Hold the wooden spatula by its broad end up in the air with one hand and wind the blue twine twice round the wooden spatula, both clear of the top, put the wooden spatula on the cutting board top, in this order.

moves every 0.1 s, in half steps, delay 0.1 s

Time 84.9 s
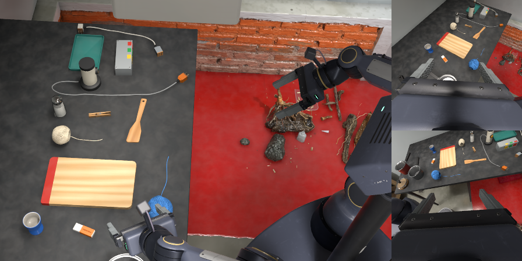C556 R567799476423563492503517599110e657733425 L476795385461564566589507545110e569740318

hold
L499504508500502500500
L498510521497504500494
L496518542496506498500
L493526559494510499488
L491536577493512497500
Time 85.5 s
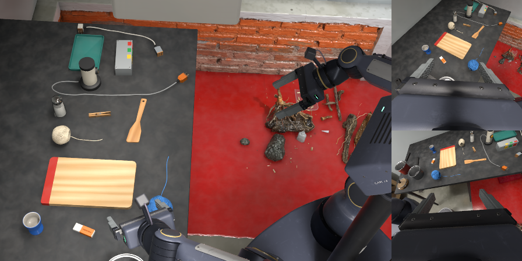C556 R567799476423563492503517599110e657733425 L475797392464566566590507542110e565738319

L489540589493514497489
L488544597492516496500
L488544597492516496494
L489544594493516497500
L489544599492516499494
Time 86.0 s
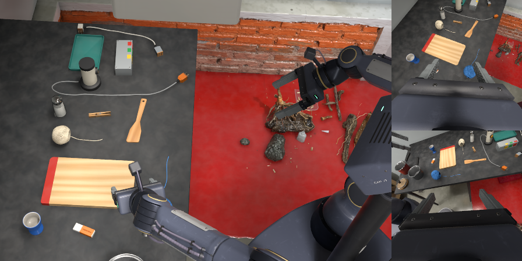C556 R567799476423563492503517599110e657733425 L472810417476572565596507528086e537732331

L488546597492516499500
L489546594493516497494
L489546594492516496500
L490546596490516497495
L490548596492516499500
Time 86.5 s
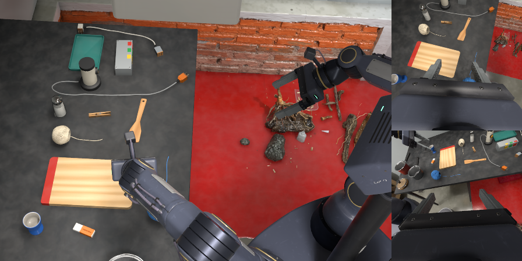C556 R567800476423563492503517599110e657733425 L469821440486577562599506515069e516734345

L490548593493516497495
L489550591493516497500
L489550589492516499500
L491554590492516499500
L491554590492516496500
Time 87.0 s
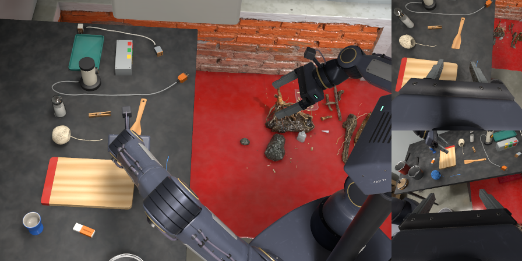C556 R567800476423563492503517599110e657733425 L467834464497582557600504499064e499743368

L492556585492514496500
L492560585492514499500
L493562576493514500500
L496562567494512499500
L496556550496508498500
